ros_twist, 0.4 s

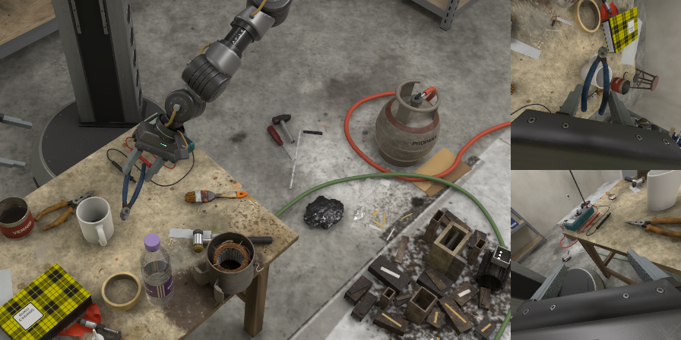R 398 -113 75, -9 91 -41, 98 2 -18, 110. L 579 217 197, 31 -55 -78, 11 -79 60, 47. Camera 1530 436 1398, -63 4 -78, 1 100 4

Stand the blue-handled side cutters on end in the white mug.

right_twist: {linear: {x: 0.000, y: 0.000, z: 0.000}, angular: {x: 0.00, y: 0.00, z: 0.00}}
right_gripper: {position: 0.110}
left_twist: {linear: {x: 0.017, y: -0.052, z: 0.033}, angular: {x: -0.21, y: 0.43, z: 0.48}}
left_gripper: {position: 0.037}
